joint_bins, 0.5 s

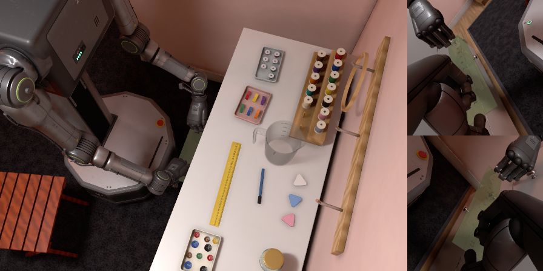R joints 4 -1 58 43 -58 -116, 432 -132 466, 21 0 -98, -1 100 0, 4, tips 21 24 130, 23 39 94, 7 52 89, -12 48 79, -25 46 71. L joints 3 -3 59 42 -58 -115, 427 119 467, 21 0 -98, 0 100 0, 4, tips 21 -24 130, 24 -39 94, 7 -52 88, -12 -48 79, -26 -46 71. Torso joints 772. Camera 793 -599 2208, -17 36 -92, 94 34 -5

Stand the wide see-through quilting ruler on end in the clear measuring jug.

126 128 135 125 124 132 1 128 128 128 128 128 128 128 128 128 128 128 128 128 128 128 126 128 135 126 124 131 1 128 128 128 128 128 128 128 128 128 128 128 128 128 128 128 163
